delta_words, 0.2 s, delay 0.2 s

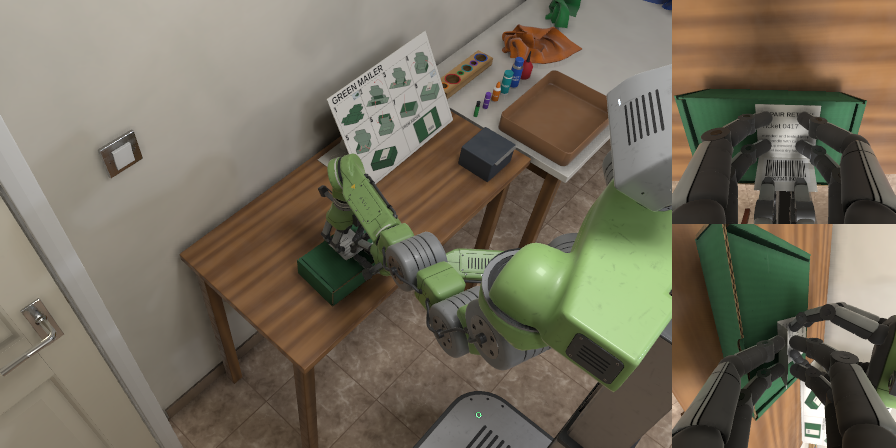R 71 1309 933, -52 63 58, -42 -77 47, 4, tips 18 -6 147, 18 14 147, -18 14 146, -18 -7 148. L 25 1322 981, -1 100 1, 74 0 67, 27, tips 19 22 147, 18 -21 147, -18 -23 147, -18 22 147. Base. Camera 2182, 0 79 61, 100 0 0

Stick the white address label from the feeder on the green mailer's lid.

R right 4 down 3 near 4 tipnear 6 ccw 1 tipright 6 open 1t500502499i500503499m500503499r500502499 L right 1 down 7 near 2 tipnear 1 open 6t500501501i500496501m500499499r500502501 B500500500
